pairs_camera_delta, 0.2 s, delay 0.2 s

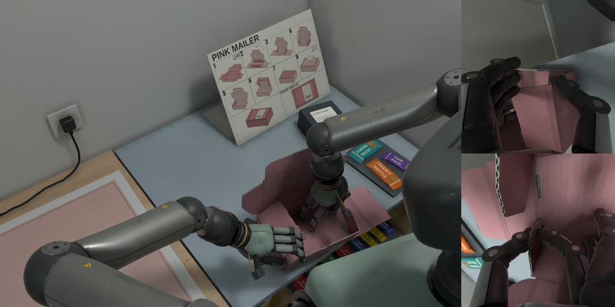R 276 147 1246, 23 54 81, -87 49 -7, 0, tips 0 -12 145, 23 79 144, 0 3 144, -23 78 145. L 138 244 1095, 76 40 52, -65 53 54, 47, tips 0 32 145, 23 -32 146, 0 -32 146, -23 -34 147. Base. Camera 1059, 0 -67 -74

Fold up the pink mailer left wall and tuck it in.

R: position x=+1 y=+7 z=+4 rotation rx=+0.3 ry=+0.8 rz=-1.4 thumb thumb_x=+0 thumb_y=+26 thumb_z=-14 index index_x=+0 index_y=-1 index_z=+1 middle middle_x=+0 middle_y=-32 middle_z=-23 ring ring_x=+0 ring_y=+0 ring_z=+0 | L: position x=+5 y=-5 z=+8 rotation rx=-6.6 ry=-17.9 rz=-2.2 grip=-1 thumb thumb_x=+0 thumb_y=-1 thumb_z=+0 index index_x=+0 index_y=+0 index_z=+0 middle middle_x=+0 middle_y=+0 middle_z=+0 ring ring_x=+0 ring_y=+4 ring_z=-1 | base forward=+0 left=+0 turn_left=+0.0
